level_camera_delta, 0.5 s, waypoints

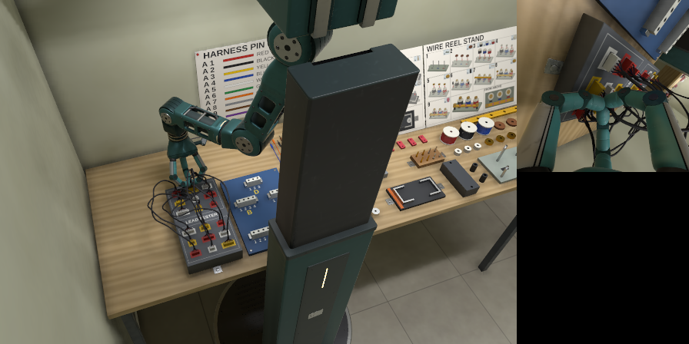R -190 1071 896, 24 76 -61, 25 -66 -71, 1, tips 0 -6 135, 9 5 137, -9 5 138. Base. Camera 1924, 1 75 67, 100 -2 0

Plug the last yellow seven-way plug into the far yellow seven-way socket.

R499505503500500500499t500505496i488493491m512493491
